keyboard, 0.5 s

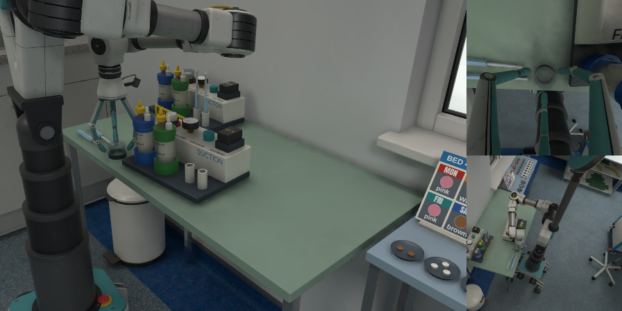R -321 558 1203, 0 100 0, 26 0 -97, 66, tips 0 -39 199, 34 20 200, -34 20 199. Base. Camera 1394, 1 44 90, 100 -3 0

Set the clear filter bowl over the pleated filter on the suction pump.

> x8 thumb 0 5 0 index -4 -3 0 middle 4 -2 0
